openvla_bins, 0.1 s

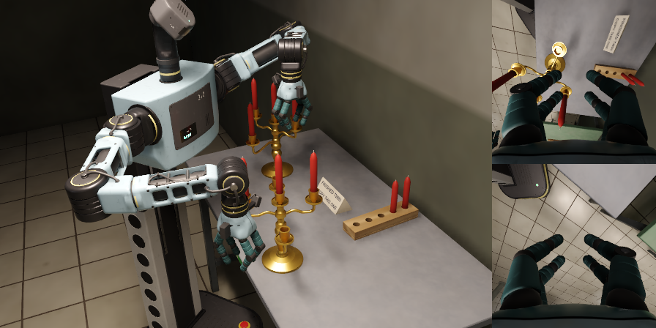R -14 217 1170, 7 86 50, 82 23 -51, 28, tips 19 -22 131, 19 22 131, -19 22 131, -19 -22 131. L 141 -128 1534, 7 87 48, 85 -30 43, 34, tips 19 25 131, 19 -25 131, -19 -25 131, -19 25 131. Base. Camera 1828, -7 -87 -50

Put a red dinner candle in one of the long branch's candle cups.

128 128 128 128 128 128 64 128 128 128 128 128 128 128 128 128 128 128 128 129 128 129 129 126 126 76 128 128 128 128 128 128 128 128 128 128 128 128 128 128 128
